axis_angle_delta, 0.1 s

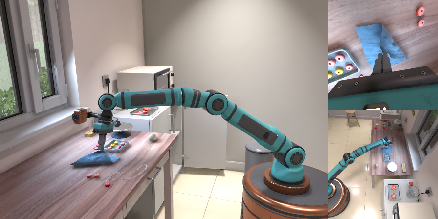R 1117 -219 69, 24 11 -96, 71 66 25, 2. Camera 1383 1061 595, -42 -87 -26, -90 44 -3

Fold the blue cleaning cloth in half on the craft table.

position: -2.9 -1.7 -0.2; rotation: 0.93 -0.36 0.00 5.7; gripper: 0.2
